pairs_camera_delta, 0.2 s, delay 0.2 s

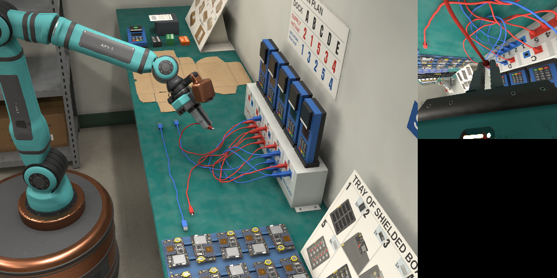R -8 -50 1712, 60 79 6, 54 -46 71, 12. Base. Camera 1098, 3 -82 -57

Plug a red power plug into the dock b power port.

position x=+58 y=-40 z=+63 rotation rx=+1.0 ry=-15.6 rz=-11.3 grip=-12 | base forward=+0 left=+0 turn_left=+0.0
